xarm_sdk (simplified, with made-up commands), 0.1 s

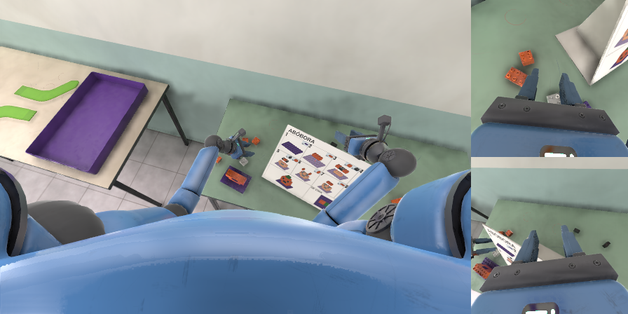R 448 -399 298, 76 6 -65, 8 -100 0, 46. L 499 -65 74, 24 -68 -69, -94 -33 0, 43. Base. Camera 90 0 891, 41 0 -91, 0 -100 0
right.set_servo_cartesian([447.8, -398.6, 298.4, -179.8, -49.7, 4.6])
right.set_gripper_position(418)
left.set_servo_cartesian([499.3, -64.8, 74.0, 179.9, -46.2, -70.4])
left.set_gripper_position(387)
base.move(0.0, 0.0, 0.0)

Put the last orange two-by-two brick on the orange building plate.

right.set_servo_cartesian([447.9, -398.7, 298.2, -179.8, -49.7, 4.5])
left.set_servo_cartesian([536.2, -82.1, 67.9, 180.3, -47.8, -55.7])
